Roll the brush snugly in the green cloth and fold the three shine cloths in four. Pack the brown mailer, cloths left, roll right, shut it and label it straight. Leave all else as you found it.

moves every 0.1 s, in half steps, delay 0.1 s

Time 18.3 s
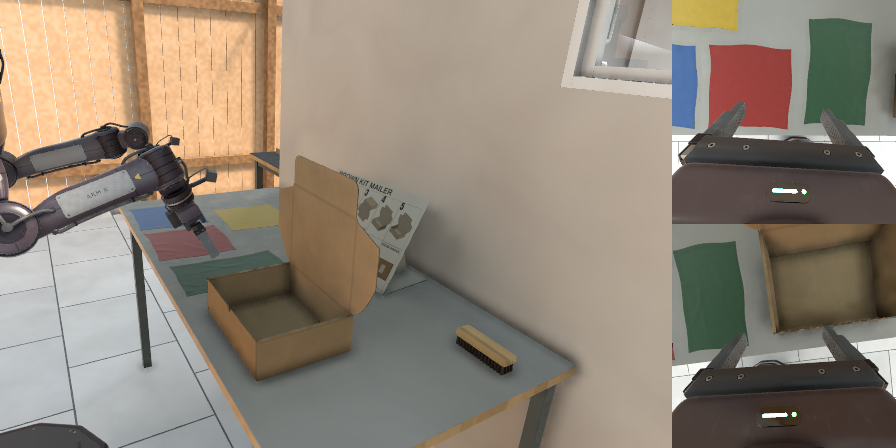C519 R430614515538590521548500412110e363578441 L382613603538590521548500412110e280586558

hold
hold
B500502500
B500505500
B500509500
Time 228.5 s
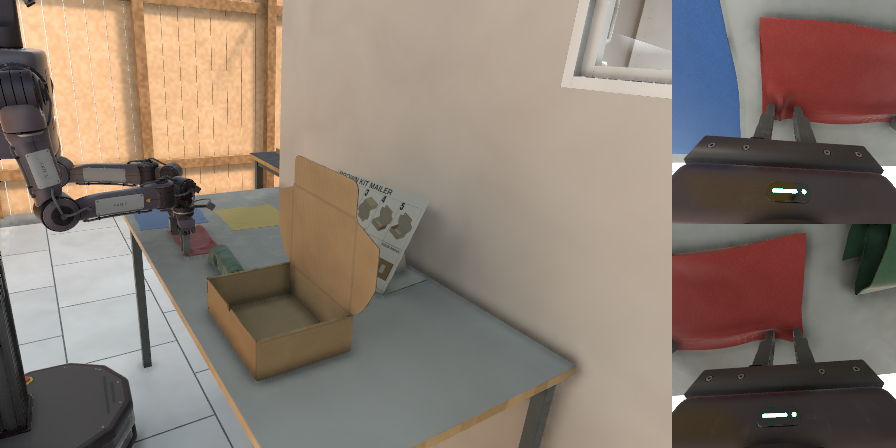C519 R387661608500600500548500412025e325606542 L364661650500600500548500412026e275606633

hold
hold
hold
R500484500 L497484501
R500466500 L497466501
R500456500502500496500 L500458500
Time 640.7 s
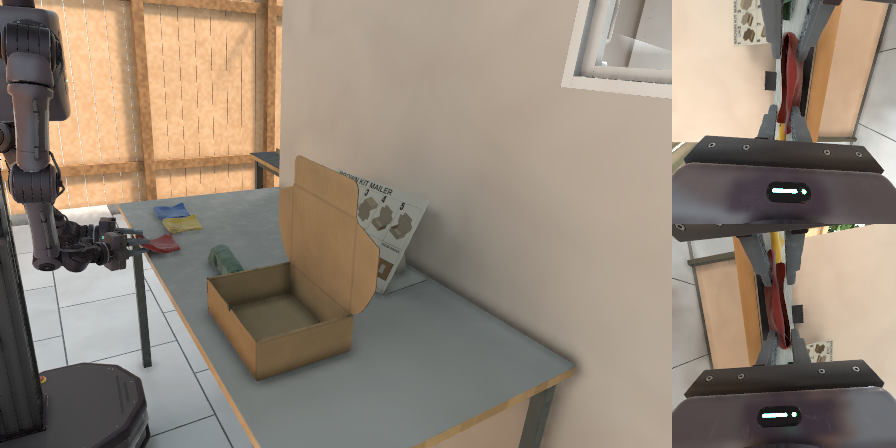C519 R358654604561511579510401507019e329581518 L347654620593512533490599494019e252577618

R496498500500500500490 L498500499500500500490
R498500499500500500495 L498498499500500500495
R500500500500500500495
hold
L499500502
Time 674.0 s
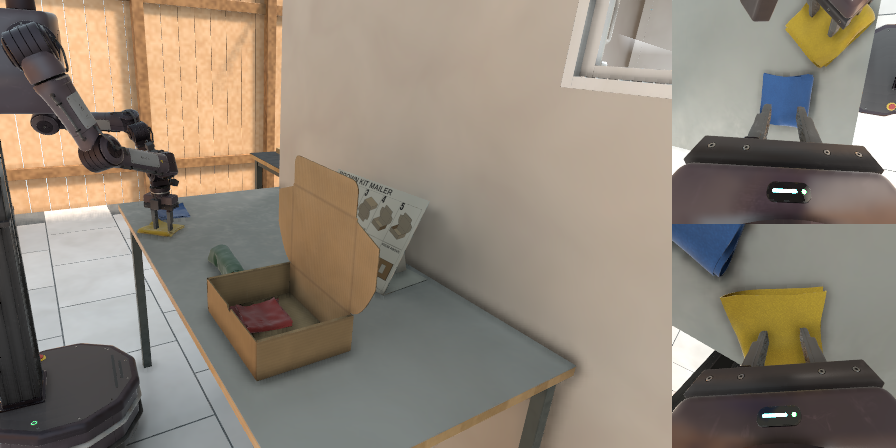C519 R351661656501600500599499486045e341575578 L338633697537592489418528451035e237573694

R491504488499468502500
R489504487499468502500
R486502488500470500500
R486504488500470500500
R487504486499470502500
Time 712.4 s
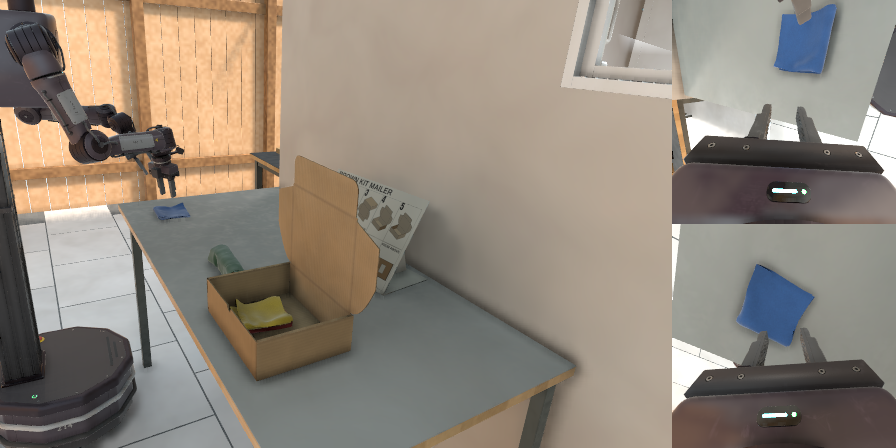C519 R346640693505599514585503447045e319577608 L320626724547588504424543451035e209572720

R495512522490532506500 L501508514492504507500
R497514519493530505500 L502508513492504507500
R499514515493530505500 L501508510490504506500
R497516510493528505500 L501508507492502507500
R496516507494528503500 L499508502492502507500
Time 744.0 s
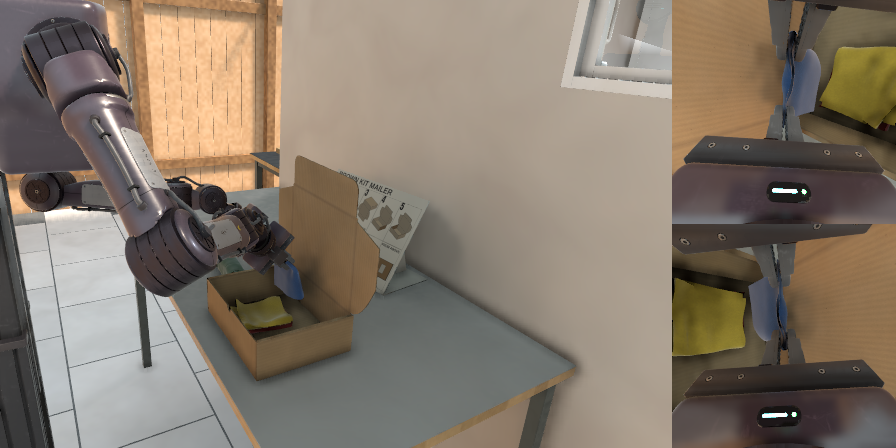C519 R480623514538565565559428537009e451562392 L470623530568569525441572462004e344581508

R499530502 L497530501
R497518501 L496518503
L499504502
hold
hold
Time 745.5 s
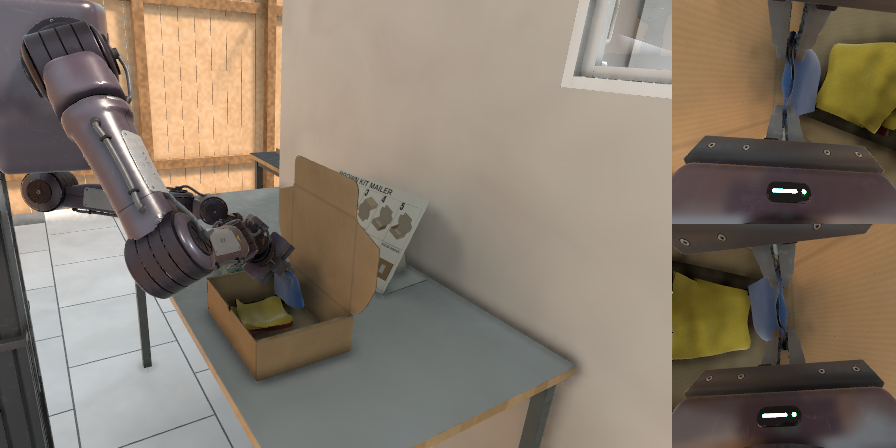C519 R479629514537567565560429538009e450563393 L469628530567570524440570462004e344581508

R486512492496502507500 L486512492496500507500
R484514491496500507500 L483514493496500507500
R484514491493500508500 L482514492495502509500
R482514492492500509500 L483516490492500509500
R482516492492500514500 L483516490490500513500
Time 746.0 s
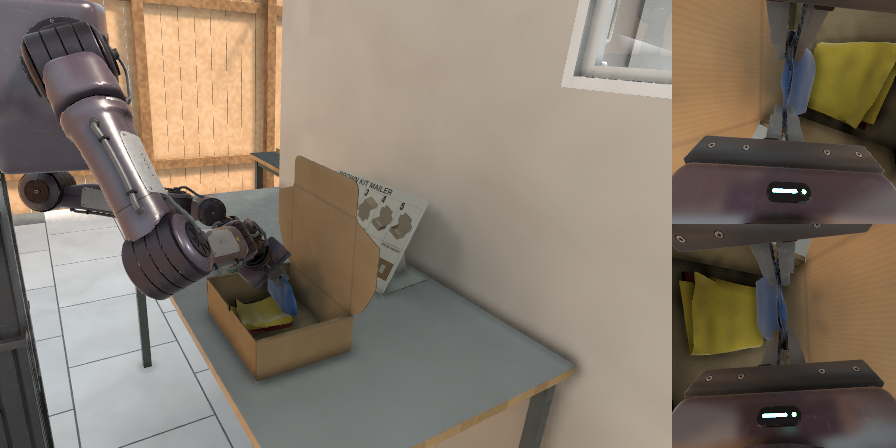C519 R475633511533572561565436541009e449564393 L465633527562576520435564459004e343580507

R483518490491500516500 L481516489491500516500
R483516490489500515500 L483516490491500516500
R483514490489500515500 L483516490489500515500
R483514490491500516500 L483516490489500515500
R484514491491500516500 L483514493491500516500
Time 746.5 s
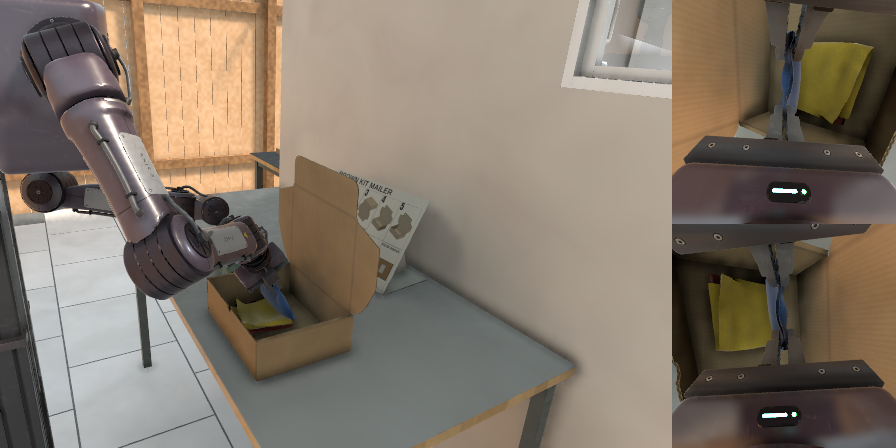C519 R471637508521582554574450546009e449565394 L461637524550586513427550454004e345581506

R485514494489500515500 L485512494491500516500
R485514494489500515500 L487512495488500516500
R485512494489500515500 L488514493488500516500
R488512493489500515500 L486512492489500515500
R488510493492500514500 L485510494492500514500
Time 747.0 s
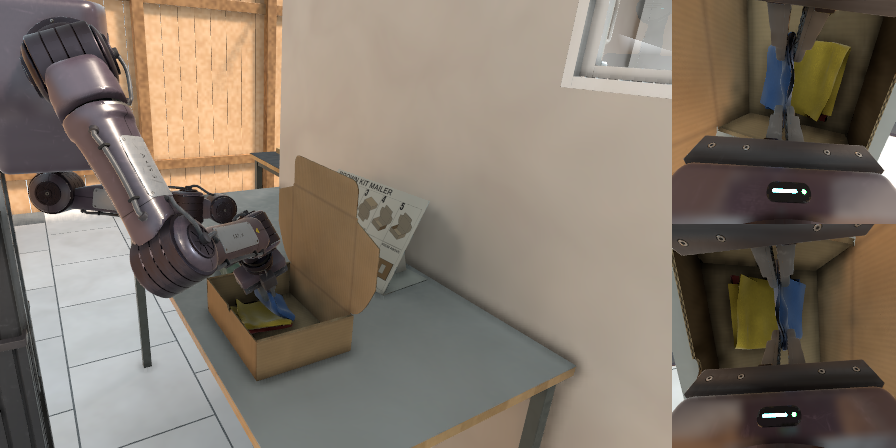C519 R468641506509589546580466550009e450566399 L458641522537593504420534450004e350581506

R488510493492500514500 L486510492492500514500
R488510493491500511500 L488510493491500511500
R487510495491498511500 L490508494491500511500
R487508495493500512500 L489508496493500512500
R490506494494500510500 L489508496494500510500
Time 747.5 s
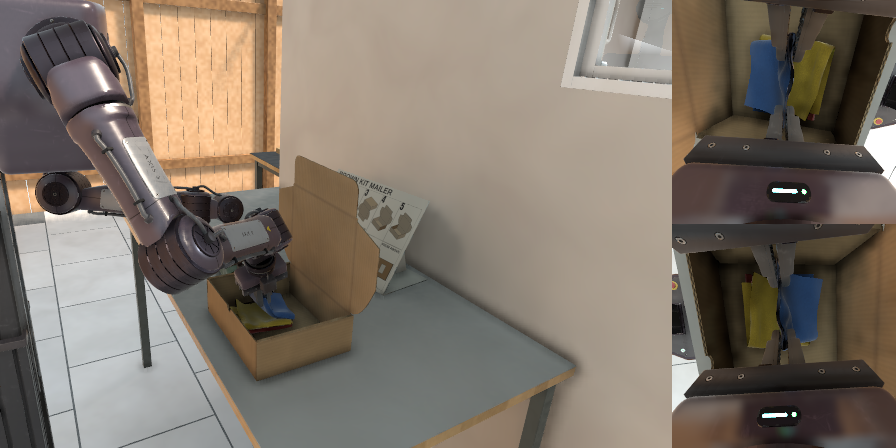C519 R465644505498592539583480552009e450568404 L455644521525597497417520448004e354581506

R491506495493500508500 L490508497495500509500
hold
hold
L497498498
hold
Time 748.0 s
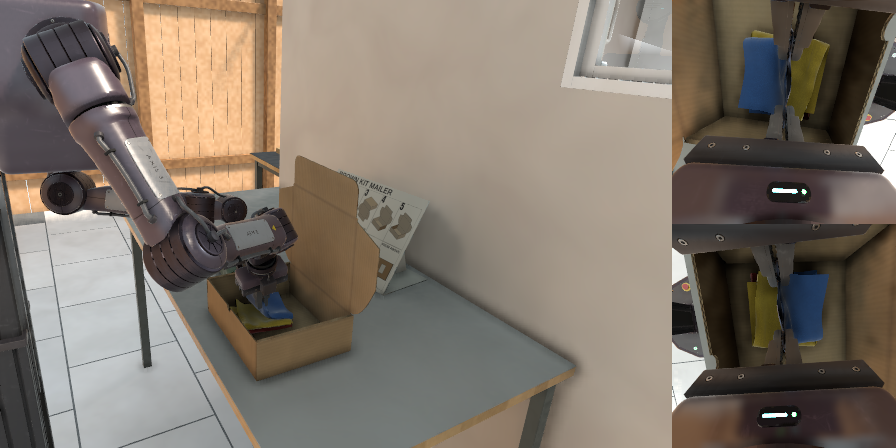C519 R464645504495593537584484553004e451568405 L454645520521598495416516447004e355581506

R497500501500500500490
R497500501500500500510 L497498501498500499510
R496500500501500498505 L496500500499500497505
R493500496502500497512 L494500499501500498512e493502505
R491500495 L493500496502500497500
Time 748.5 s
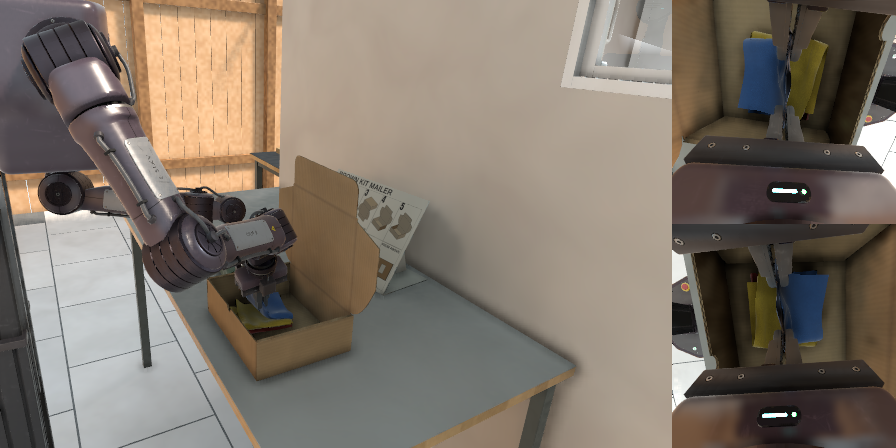C519 R464646504495593537583483553008e451568405 L454645520523597495417517447004e354581505

R492500498504500497515 L493500496502500497515
R492500498504498497500 L492500498502500497500
R493500496502498497500 L492500498
hold
hold
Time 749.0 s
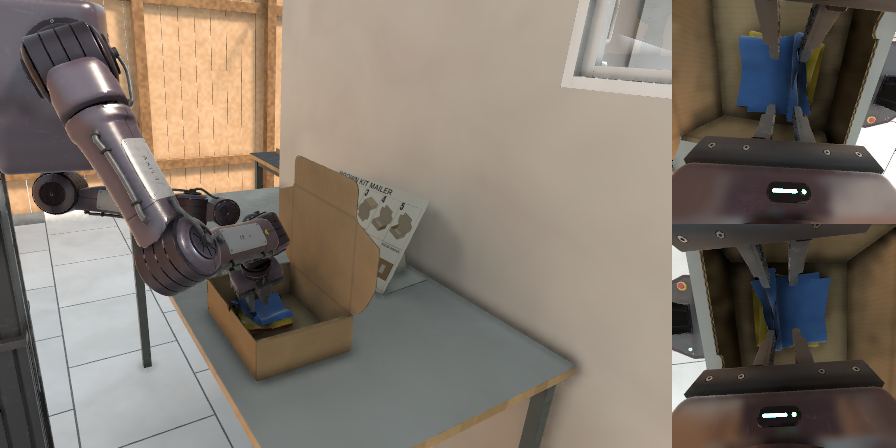C519 R462646503497592539582480553024e449568402 L452646519525597497417519448024e351581506

hold
hold
hold
R486498492 L486498492501500498500
R474498485500502500503 L476498486
R472496484 L474498485
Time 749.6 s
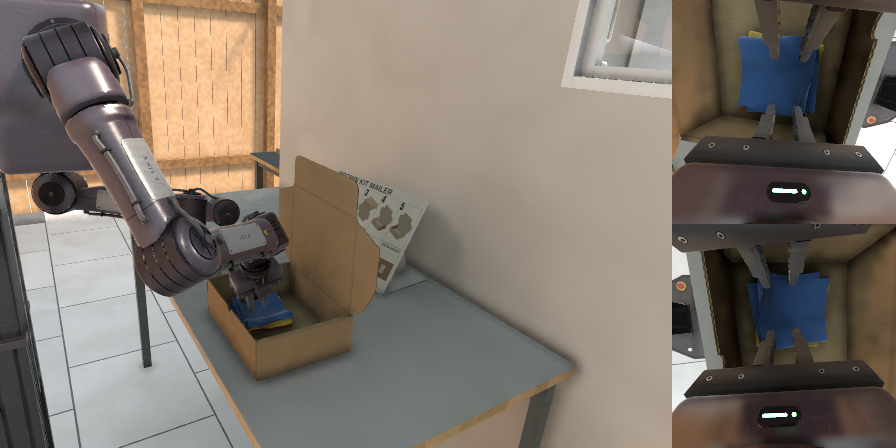C519 R461646502497592539583480553024e448568400 L450646518525597497417520448024e348581506

R476492486501500498500 L477492487501498498503
R484482491503500495500 L484482491502498497500
R491470495504500493504 L491470495504500493504
R495460497505500491500 L495462502506500490500
R500456500507500488500 L496456503507500488500
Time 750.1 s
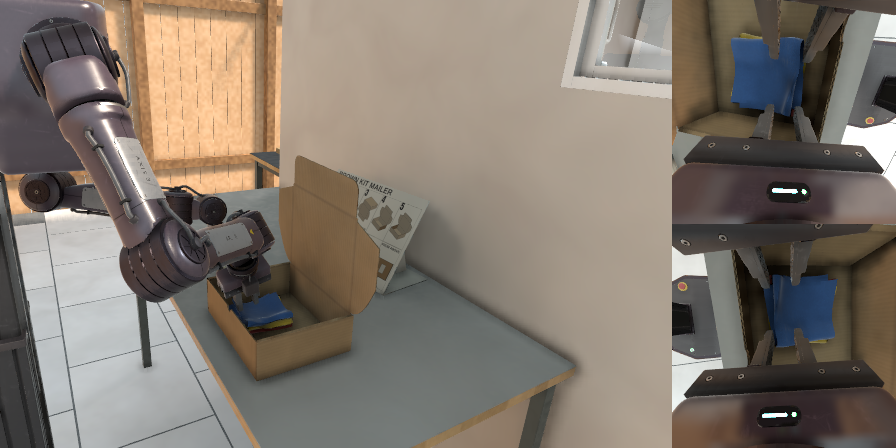C519 R457641499501591541582476552028e447566394 L446641515529596499418525448028e341580509

R502454497508500486500 L495454504509500489500
R504456493510500487503 L493454508510500487503e480498528
R508456491510500487500 L495456513508500486500e477496521
R510456490508500486500 L492458514508500486500e476496526
R509458489507500488500 L490460517509500489500
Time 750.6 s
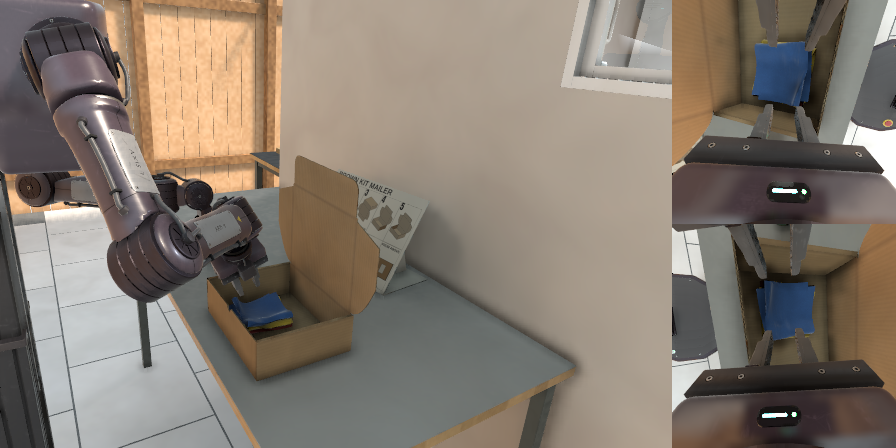C519 R458629497512587548578462549031e448560385 L446629518541591507423538450031e335580517

R507462488506500490500 L488460516509500489500
R508466486506500490500 L488464516506500490500
R507468483505500491503 L484470516504500493504
R506470481506500494500 L484472516504500493500
R505474480506500494504 L485474515504500493500
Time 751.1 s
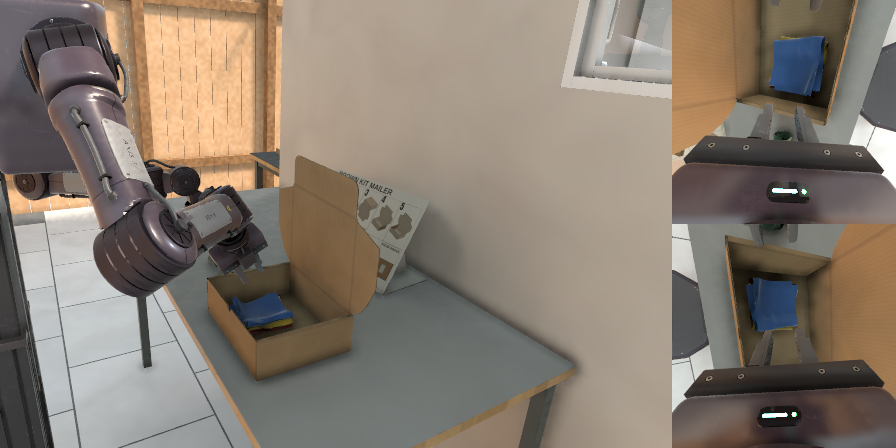C519 R461619493520583553574452547031e448553377 L443619522549586512426548453031e329578524

R505478480504500493500 L483476514503500495500
R504480484503500495500 L484480512503500495500
R502488492 L491488509
hold
hold
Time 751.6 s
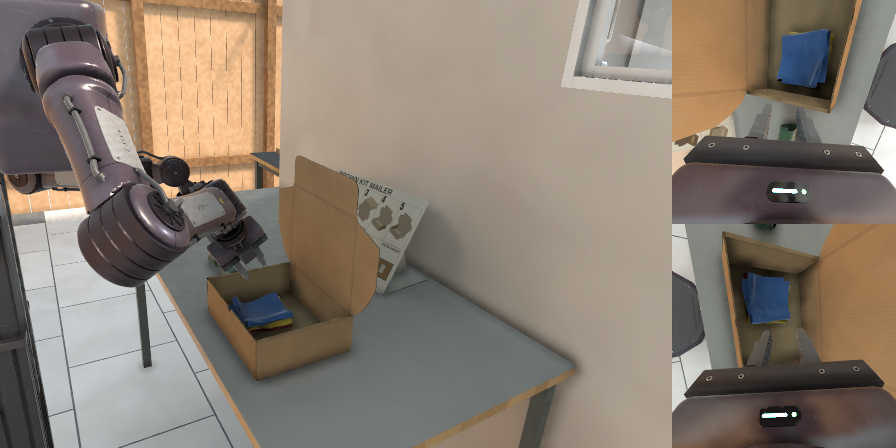C519 R462614489523580555572448545035e448548373 L440614525552584514428552454035e325576526

hold
hold
hold
R499498493 L490502517498502503504e489496471
R503498486 L483504539495502509508
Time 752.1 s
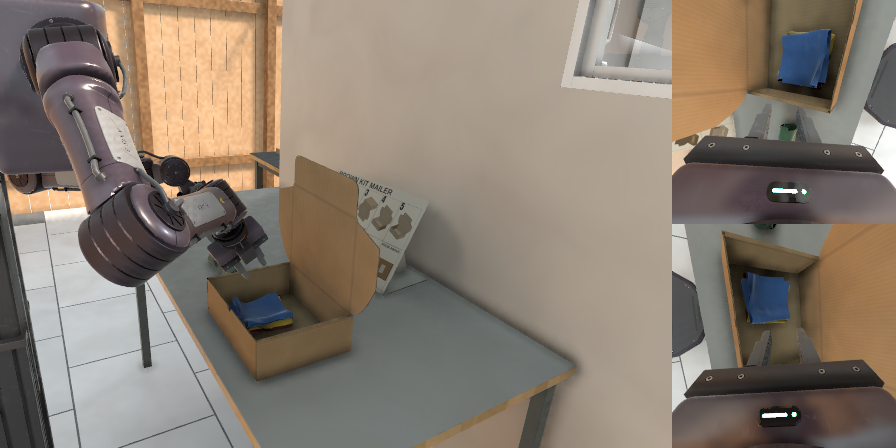C519 R463614489523580555572448545035e448548372 L439615527552585514428551454035e324576524

R508498482 L480506548492502510500
R508500482 L479510550492502509500
R504500489 L482508531493502508500e513496441
Le501500503
hold
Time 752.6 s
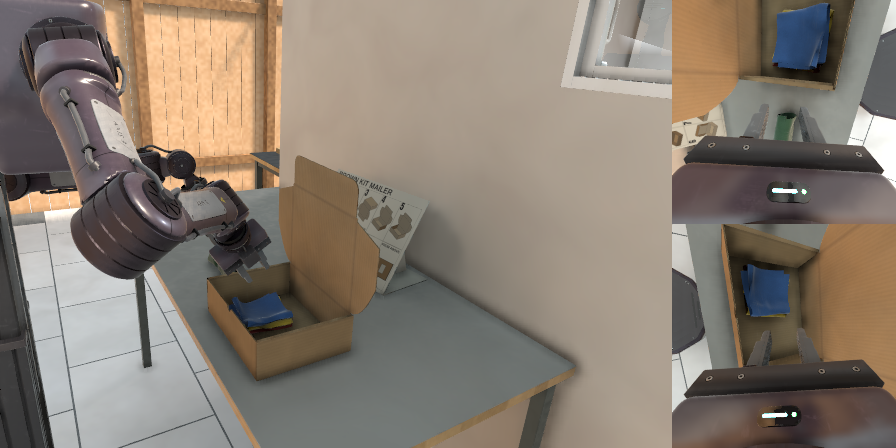C519 R465614485523580555572448545035e448544370 L436616536545589508423543452043e324575508

R497498501 L497500505500500500505e495504525
R501498489 L493504526498502503500e524506474
R506500481 L484510549494502510500e564506410
R506500485 L484512532492502509500e561504428
R504498493 Le523504492
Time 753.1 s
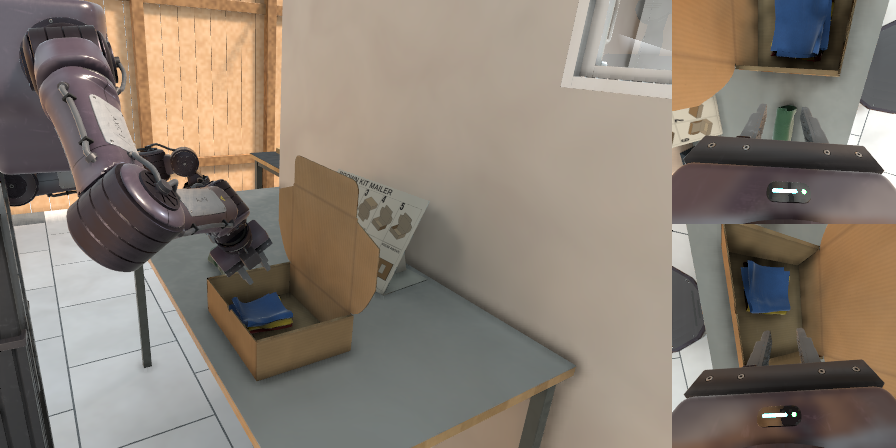C519 R466614482523580555572448545035e448542368 L434618543541591504421537452048e332576498

L496500503e501506523
Le498508529
Le500510530
Le501510535
Le502508538
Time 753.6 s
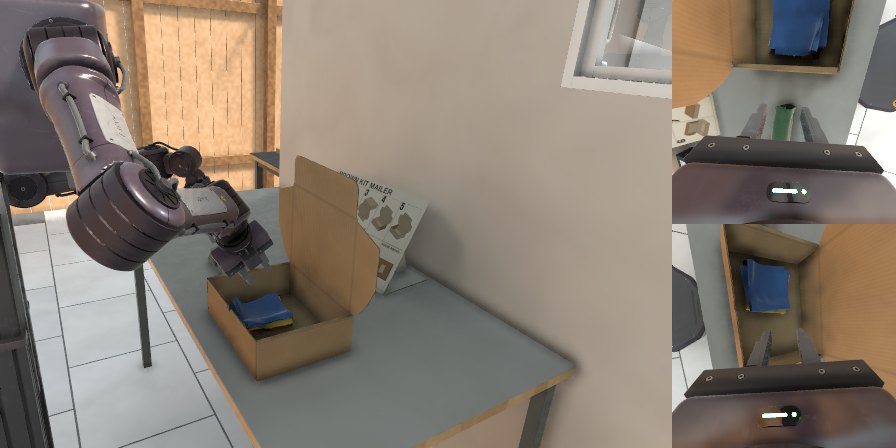C519 R466614483523580555572448545035e449541368 L433618543540591504421537452048e331578506

Le501508539
Le501506544
Le502506549
L497500501e500504557
Le499500564
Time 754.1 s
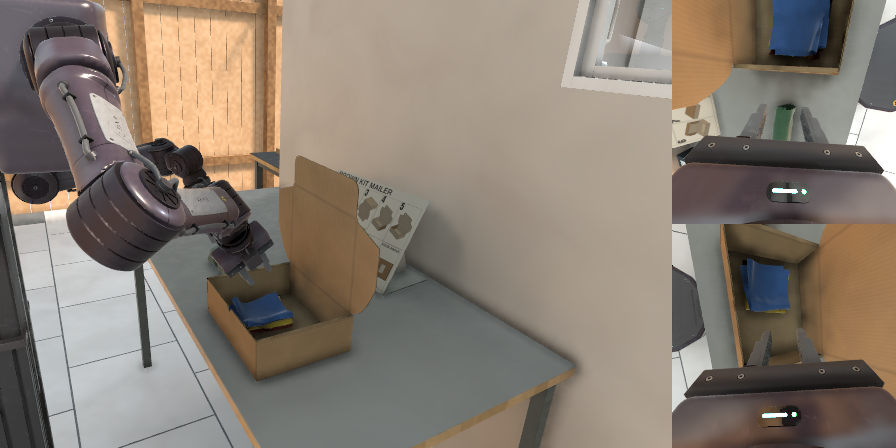C519 R466614482523580555572448545035e448541368 L433618543540591504421537452048e331579521

Le497496571
Le497492579
Le499486584
Le500478587
Le501472588
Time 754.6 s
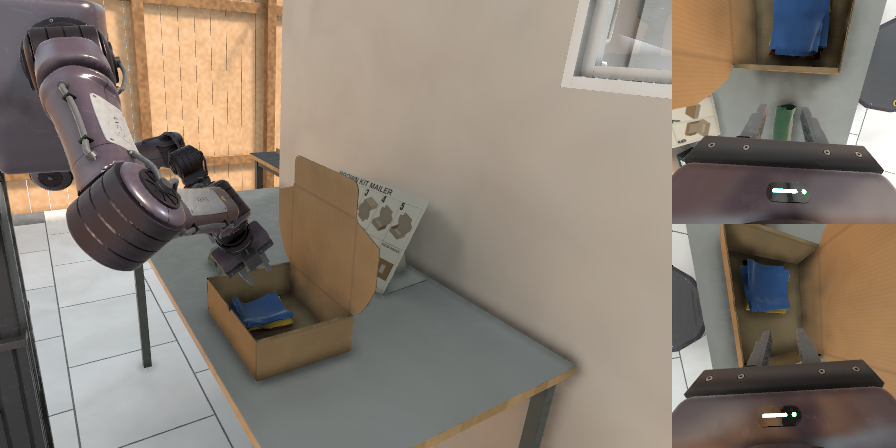C519 R466614482523580555572448545035e448541368 L433618543540591504421537452048e330575543

Le505466585
Le510462584
Le514458581
L498498499e517456576
R501498494 L494504515496502503506e518454567
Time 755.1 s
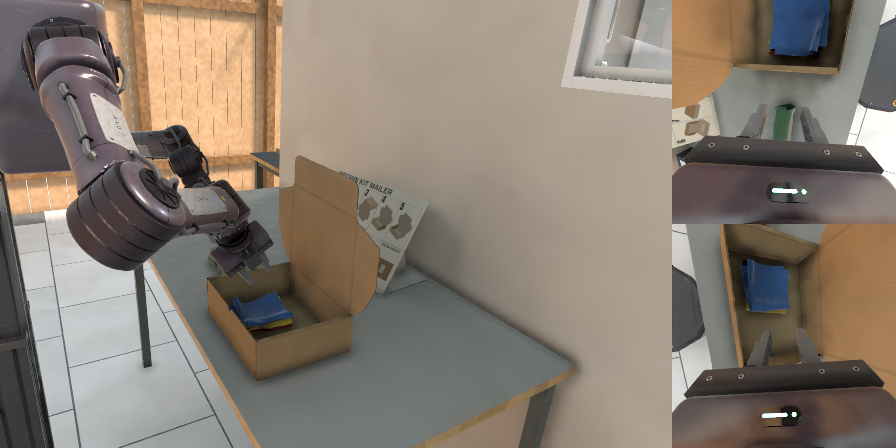C519 R466614483523580555572448545035e448541368 L433618543540591504421537452048e331566561

R508500482 L486514542492502510500e514464549
R511500472 L482522561489504515511
R513498468 L482526565488504516500
R514498471 L483528564490502517510
R514500471 L484530565498502520500
